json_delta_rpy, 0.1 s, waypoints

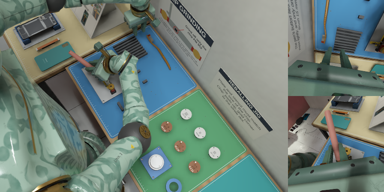R 302 228 69, -44 63 -65, 82 57 0, 19. L 547 250 102, -1 0 -100, -100 5 1, 27. Base. Camera 189 -283 990, 23 29 -93, 84 -55 3

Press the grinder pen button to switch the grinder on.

{"right": {"position": {"x": 0.9, "y": -0.8, "z": 0.6}, "rotation": {"roll": 0.2, "pitch": 0.0, "yaw": 0.0}, "grip": 0.00}, "left": {"position": {"x": -0.1, "y": -0.4, "z": -0.3}}, "base": {"forward": -0.1, "left": 0.2, "turn_left": 0.0}}
